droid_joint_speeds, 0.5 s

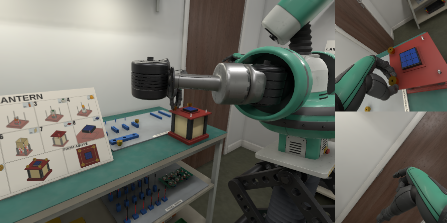R joints 68 96 -48 121 -135 34 -126, 564 -382 330, 65 0 -76, 76 -1 65, 72, tips 16 -12 123, 15 106 123, 6 44 74, -10 40 66, -21 39 59. L joints 100 58 -89 105 108 -59 -28, 496 130 160, -1 1 -100, -32 95 1, 18, tips 16 -30 124, 24 -62 125, 7 -63 125, -9 -41 57, -21 -40 52. Torso joints 224. Base. Camera -177 728 416, 74 -61 -30, -63 -78 4

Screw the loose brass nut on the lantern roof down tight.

[0.00, 0.00, 0.00, 0.00, 0.00, 0.00, 0.00, 0.25, 0.000, 0.000, 0.000, 0.000, 0.000, 0.000, 0.000, 0.000, 0.000, 0.000, 0.000, 0.000, 0.000, 0.000, 0.000, -0.07, -0.70, 0.10, -0.97, 0.49, -1.25, -2.06, 0.96, 0.000, 0.000, 0.000, 0.000, 0.000, 0.000, 0.000, 0.000, 0.000, -0.001, -0.005, -0.002, -0.001, -0.003, -0.003, 0.000, 0.000, 0.000, 0.000]
